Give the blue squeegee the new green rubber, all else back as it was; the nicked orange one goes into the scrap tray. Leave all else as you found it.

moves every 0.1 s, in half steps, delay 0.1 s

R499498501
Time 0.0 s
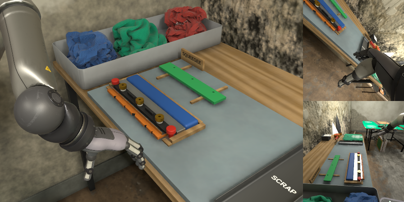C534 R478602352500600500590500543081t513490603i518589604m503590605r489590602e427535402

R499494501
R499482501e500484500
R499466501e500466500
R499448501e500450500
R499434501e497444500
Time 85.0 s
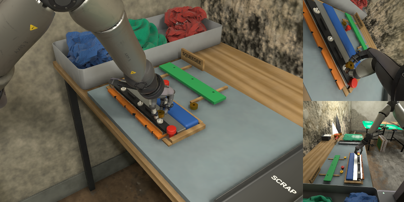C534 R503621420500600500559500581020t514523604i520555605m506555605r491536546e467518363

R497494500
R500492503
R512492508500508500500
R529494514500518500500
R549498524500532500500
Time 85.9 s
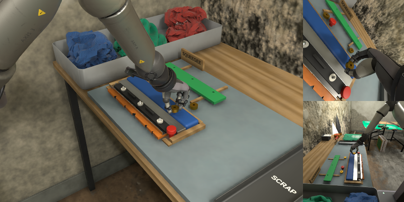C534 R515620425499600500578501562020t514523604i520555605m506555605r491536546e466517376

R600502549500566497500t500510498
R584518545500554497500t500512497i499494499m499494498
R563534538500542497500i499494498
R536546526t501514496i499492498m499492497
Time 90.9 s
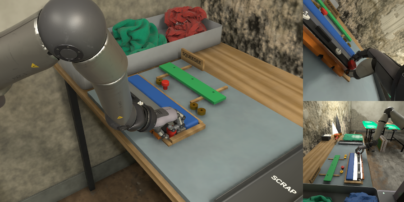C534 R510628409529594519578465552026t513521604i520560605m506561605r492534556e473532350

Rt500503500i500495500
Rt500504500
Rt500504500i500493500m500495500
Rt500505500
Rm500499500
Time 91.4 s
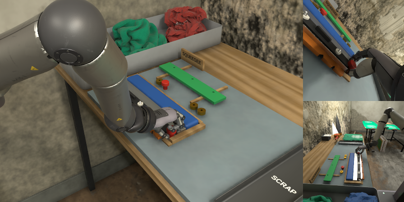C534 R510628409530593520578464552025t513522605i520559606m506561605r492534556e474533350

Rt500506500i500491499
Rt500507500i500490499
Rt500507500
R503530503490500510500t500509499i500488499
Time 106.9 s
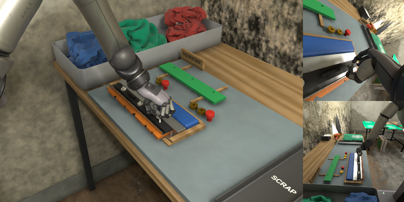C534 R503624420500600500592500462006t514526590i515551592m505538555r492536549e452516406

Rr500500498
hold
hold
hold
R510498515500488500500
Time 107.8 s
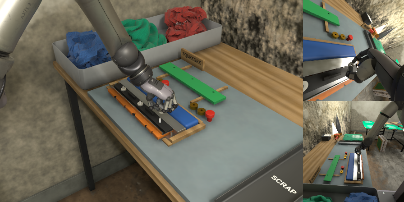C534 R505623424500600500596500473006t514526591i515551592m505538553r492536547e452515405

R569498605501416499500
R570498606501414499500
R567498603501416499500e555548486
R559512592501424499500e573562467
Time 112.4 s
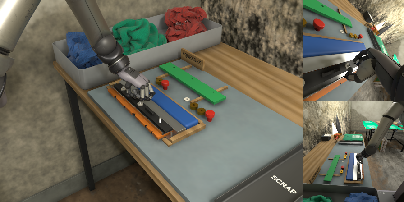C534 R488625442499600500593501462012t514522591i514557592m505537562r492534555e447518414

R500528500500500497500e520522505
R500524500
R500516500t500504500i500496500
Ri501495500
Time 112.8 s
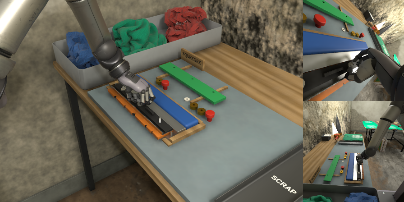C534 R488629441500600500593500462012t514522591i514557592m505537562r492534555e450521415

hold
Ri500495500
Rt500497499i500495500
Rt500498500i500499500
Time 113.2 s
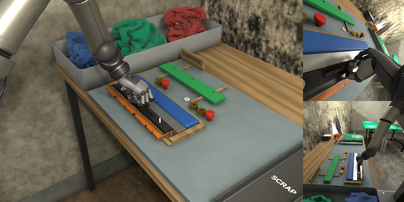C534 R488630441501600500592499462006t514526591i515552591m505537562r492534555e450522415

Rt500501499i500499499m500500499r500500499
Rt500504498i500499499m500500497r500500498
Rt501505498i501498499
Rt501504499i501497499m500500497r500500498
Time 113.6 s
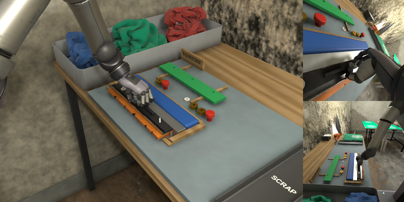C534 R488630441501600500592499462006t514525590i515551591m505537561r492534554e450522415

Rm500500497r500500498
R499496501t500504499i500496499r500500498
R499492501m500500497r500500498
R499486501
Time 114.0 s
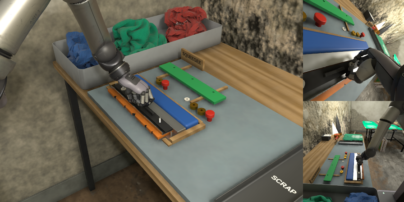C534 R488630441501600500593499462006t515525590i516551591m505537557r492534552e450522415

R499480499t501506498i501494498m500500498r500500498
R499474499t501507497m500501498r500500498
R497470500i501493497r500500498
R499472501m500501498r500501498
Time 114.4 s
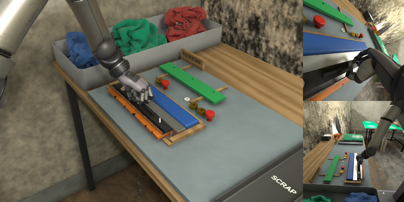C534 R488627441501600500593499462006t514525590i515550592m505537555r492534550e449520413

R499474501
hold
hold
Rr499501499
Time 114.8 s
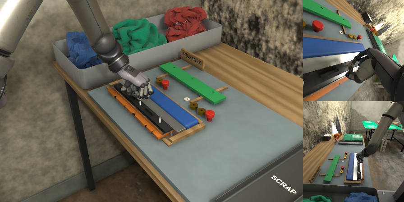C534 R488623442501600500593499462006t515525590i515550592m505538553r492535548e449517411

hold
hold
R514498508500488500500
R531498516500474500500
R556498531500454500500e528508485
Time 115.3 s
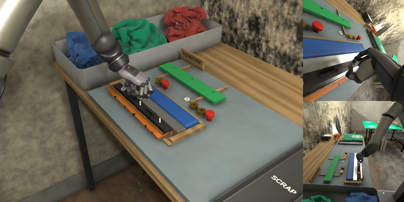C534 R489623442501600500593499463006t515525590i515550592m505538553r491536547e449517411

R574498541500438500500
R593498550500424500500
R603500557500414500500
R610498561500406500500
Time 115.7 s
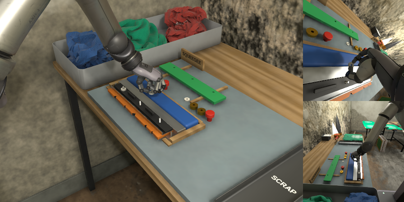C534 R499623448500600500600500493006t515525590i515550592m505538553r491536547e454519409

R609502560500406500500
R594522549501422499500
R574542535503442497500
R543556522503464497500
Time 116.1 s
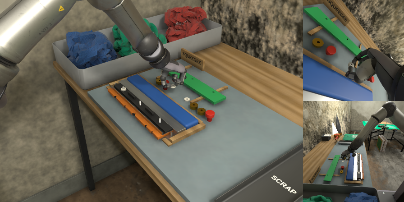C534 R516624457499600499591501542006t515525590i515550592m505538553r491536547e465527403

R520556511e524554509
R506542506
R500526503t500505498i501495497
Rt500502499i500498499
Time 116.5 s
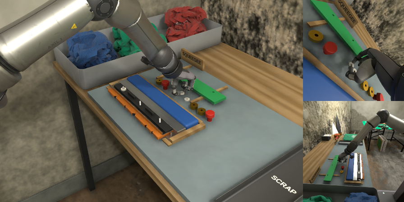C534 R522633460500600500583500555006t515525590i515550592m505538553r491536547e471537403

Rt500499500i500501500
R497498500t500498500i500502500
Rt500496500i500504500
Ri499506500m500499503r500499503
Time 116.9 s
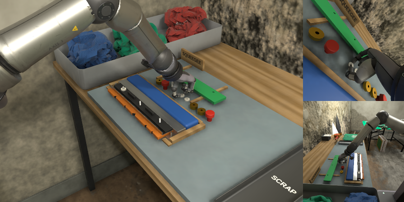C534 R522634460500600500583500556007t514525590i515551592m505538553r491536547e471538404

Rt500498500m500500505r500499504
Rm500500505r500499504
Rm500500505r501499505
Rm500499504
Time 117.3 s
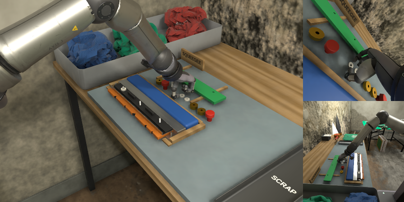C534 R522634460500600500583500555013t514522590i514557592m505538557r491535550e471538404

Rm500499504r500499504
R497492500r500500502
R497484500
R497472500
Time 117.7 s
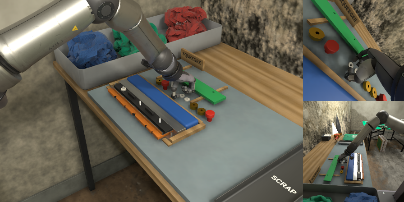C534 R522634460500600500583500555013t514522590i514557592m505537562r491534555e471538404

R497458500
R482450502500510500500
R455446504500526500500
R418456507499544501500
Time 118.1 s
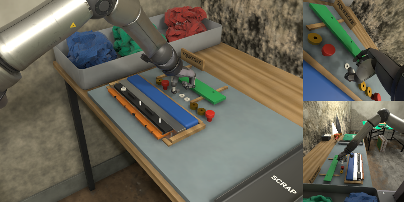C534 R522629460500600500584500555013t514522590i514557592m505537562r492534555e470534402

R388470510499562501500
R370486509499574499500
R362496509499580499500e415472563
R362500506499580499500e443488545
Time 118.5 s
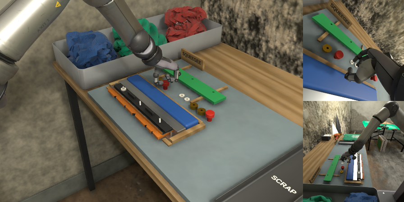C534 R507623462499600500596500528013t514522590i514557592m505537562r492534555e458525410

R364500506500578500500e474504527
R378500506500570500500e488512521
R395500505499560501500e496518518
R419502503499546501500e499520518
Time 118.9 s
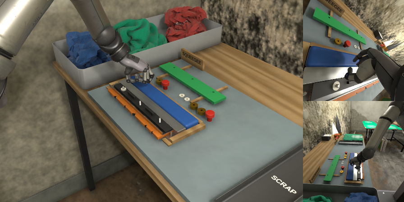C534 R485623463500600501599500484013t514522590i514557592m505537562r492534555e450524416

R445506503499532501500e499518516
R468508502500518500500e499514513
hold
hold
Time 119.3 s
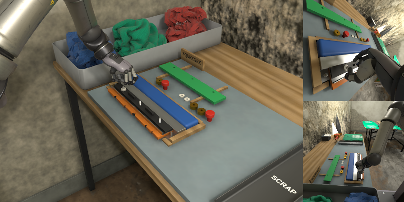C534 R474624463500600500593500463013t514522590i514557592m505537562r492534555e450526419

hold
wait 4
R500508500
R500516500e511516503
R500526500e518524504
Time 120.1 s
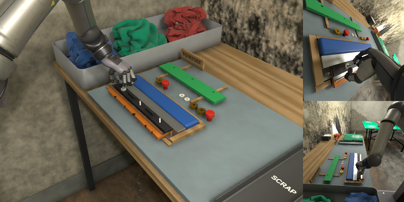C534 R474625463500600500592500462013t514522590i514557592m505537562r492534555e450527420

R500528500e521528504
R500524500e514522505
R497516500t500504500i500496500e507514504
Rt500505500i501495500
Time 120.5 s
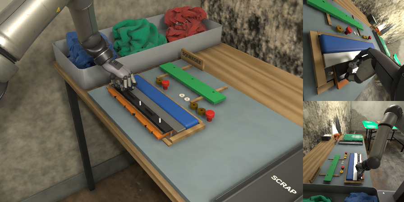C534 R474629463500600500592500462013t514522590i514557592m505537562r492534555e453531420

hold
Ri500495500
Rt500497500i500496501
Rt500498500i500500501
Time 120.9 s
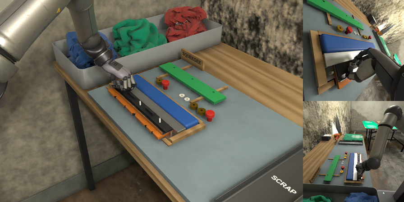C534 R474630463500600500592500462006t514525591i515552591m505537562r492534555e453531420

Rt500501499i500499499m500500499r500500499
Rt500504499i500499499m500500497r500500498
Rt501505499i501497499
Rm500500497r500500498
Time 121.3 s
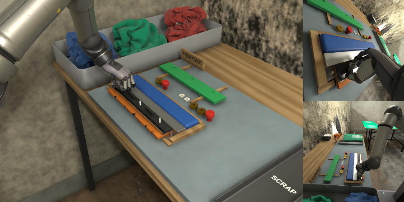C534 R474630463500600500592500462006t514525590i515551591m505537560r492534554e453531420

Ri501496499m500500497r500500498
R500498500i500496499r500500498
R500494500t500503499r500500498
R500488500
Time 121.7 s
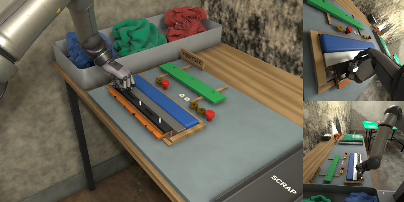C534 R474630463500600500592500462006t515525590i515550591m505537557r492534552e453531420

R497480500t500505498i501495498m500500498r500501498
R497474500t500506497i501494497
R497470500t500507497m500500498r500501498
R499470499t501507497i501493497m500501498r500501498
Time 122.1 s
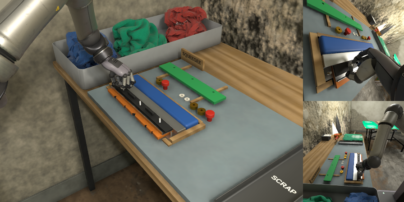C534 R474627463500600500593500462006t514525591i515550591m505537555r492535550e452530420

R499474499
Rm500501498r500501498
hold
hold
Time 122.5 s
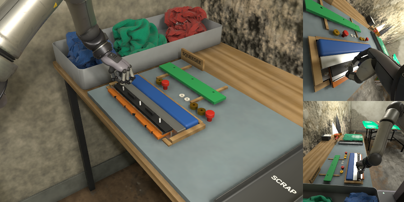C534 R474623463500600500592500462006t515525591i515550592m505538553r492536547e452527418

hold
R516498501500490500500
R534498502500478500500
R558498503500464500500e528498474
R578498503500452500500e537500464
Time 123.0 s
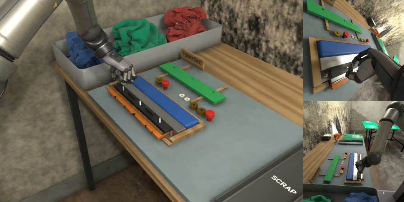C534 R476623463500600500594500466006t515525591i515550592m506538553r492536547e453527417

R596498504500440500500e546502455
R610500503500430500500e551506449
R618498504500426500500e554510444
R619498506501424499500e557518441
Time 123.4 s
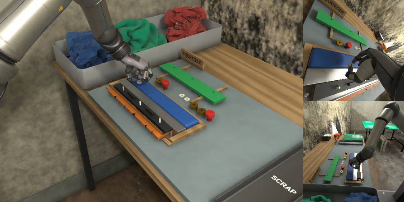C534 R490623464499600500600501496006t515525591i515550592m506538553r492536547e459527411

R619500506501424499500e559530441
R615506505501426499500e560544443
R595526502500440497500e551554461
R569546500500456497500
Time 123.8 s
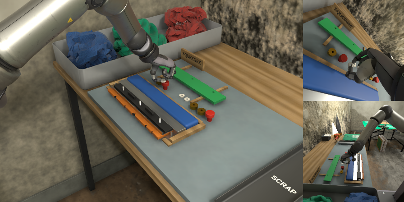C534 R509623465499600500593501538006t515525591i515550592m506538553r492536547e469531401

R538556501
R516554501
R503540503
R497524500t500506498i501495498
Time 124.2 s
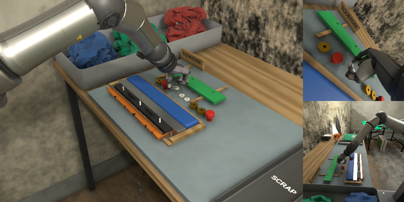C534 R519631465500600499584500555006t515525591i515550592m506538553r492536547e474540400

Rt500502499i500498499
R497500500t500499500i500501500
Rt500497500i500502500
Rt500496501i500504500
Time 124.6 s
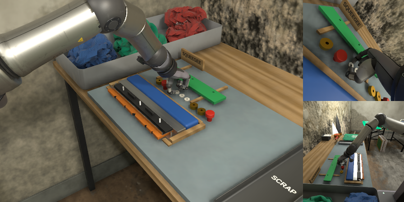C534 R519634465500600500584500555006t514525591i515550592m506538553r492536547e474542401

Rt500497500i499506500m500499503r500499503
Rm500499506r500498505
Rm500498506r500498506
Rt500501500m500500506r500499505
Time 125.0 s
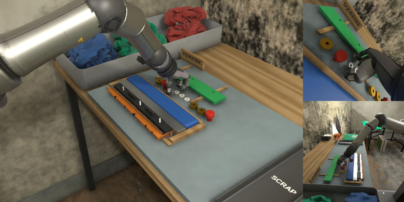C534 R519634466500600500584500555012t514521591i514555592m506537555r492535549e474542401

Rm500500504r500499504
hold
R499494499m500500502
R499486499
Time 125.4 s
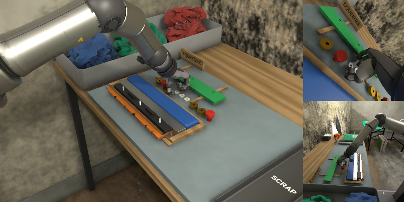C534 R519634466500600500584500555012t514522591i514556592m506536561r492534555e474542401

R497474500t499492500i499508500
R499460501t498488500i498513500
R493446499500504500500
R484430496500514500500i499506499
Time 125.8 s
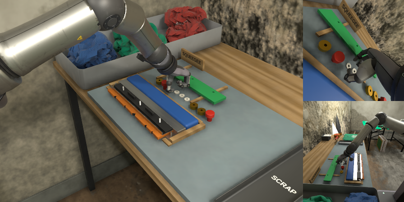C534 R519631466500600500584500555021t514516591i513563592m506536562r492533555e474540400

R467432491500534500500t500497500
R447452486500558500500e462446516
R430476478500578500500e456456535
R422490475500590500500e453470546
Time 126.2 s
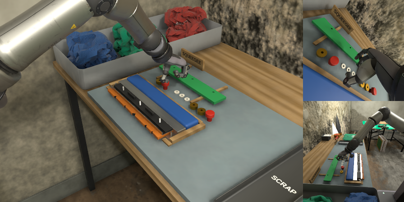C534 R515621464500600500591500541030t513510591i513569591m506536562r492533555e470531399

R420496473499594499500e453480549
R420496473499596499500e457490550
R419498472499596499500e463498548
R419498472500596500500
